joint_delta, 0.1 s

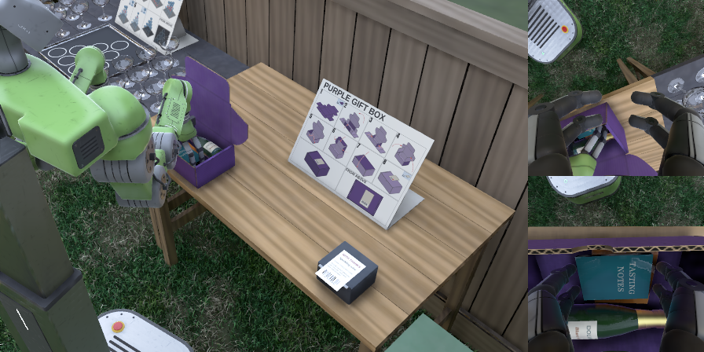R joints -29 24 42 25 36 -111 -11, 555 67 807, 0 0 -100, 24 97 0, 114, tips 18 -65 147, 18 65 147, -18 65 147, -18 -65 147. L joints 11 -34 87 65 56 -141 -86, 460 266 926, 14 0 -99, 63 77 9, 36, tips 18 26 131, 18 -26 131, -18 -26 131, -18 26 131. Torso joints 694. Base. Camera -488 -893 2033, 61 38 -69, 53 -85 0

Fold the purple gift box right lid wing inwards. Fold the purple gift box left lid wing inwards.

R500497511499505489506501t500499500i500500500m500500500r500500500 L500500500500500500500501t500500500i500500500m500500500r500500500 B500500500
